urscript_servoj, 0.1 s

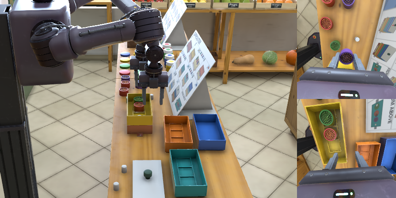R joints 106 17 -114 102 -68 11 94, 439 -36 119, 0 0 -100, 99 -16 0, 55. L joints 106 41 -118 112 -69 5 -121, 437 174 104, 0 0 -100, 99 -16 0, 42. Torso joints 770. Base. Camera 137 -1403 840, 18 87 -45, 98 -19 2
servoj([1.8582, 0.2920, -1.9966, 1.7853, -1.1798, 0.1956, 1.6381]) # right
rq_move(128) # right
servoj([1.8482, 0.7197, -2.0591, 1.9481, -1.2126, 0.0786, -2.1052]) # left
rq_move(158) # left
set_torso([0.770])
set_base([0.000, 0.000, 0.0000])

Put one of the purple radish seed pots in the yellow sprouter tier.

servoj([1.8630, 0.3995, -2.0511, 1.7604, -1.1659, 0.1871, 1.5094]) # right
rq_move(35) # right
servoj([1.8544, 0.6056, -1.9812, 1.9760, -1.2530, 0.1147, -1.9564]) # left
rq_move(180) # left
set_base([0.000, 0.000, -0.0001])
